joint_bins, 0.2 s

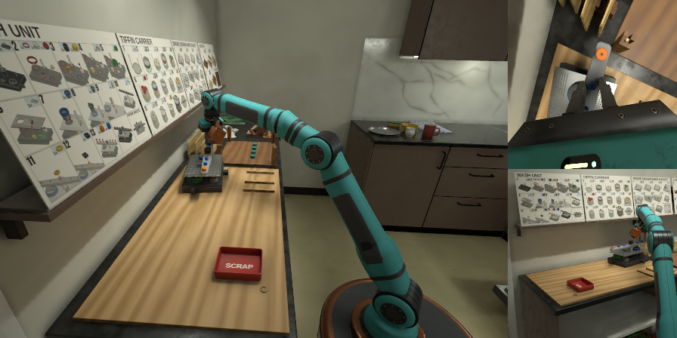R joints 37 32 51 -4 84 -161, 810 -576 164, 14 -20 -97, -82 -57 0, 25. Camera 574 647 579, 1 -91 -42, -100 -2 2

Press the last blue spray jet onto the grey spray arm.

128 128 128 128 128 128 67
